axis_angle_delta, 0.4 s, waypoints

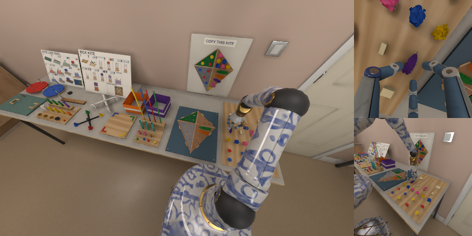R 559 -93 798, -1 1 -100, 1 100 1, 46, tips 0 -31 146, 27 15 147, -27 16 147. Base. Camera 12 170 1520, 58 15 -80, 25 -97 0

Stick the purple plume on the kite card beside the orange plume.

position: 0.2 -0.3 -2.6; rotation: -0.25 -0.21 0.94 1.6; gripper: 4.6; thumb: 0.0 0.0 0.1; index: 0.1 0.0 0.0; middle: -0.1 0.0 0.0
base: 0.0 0.0 0.0
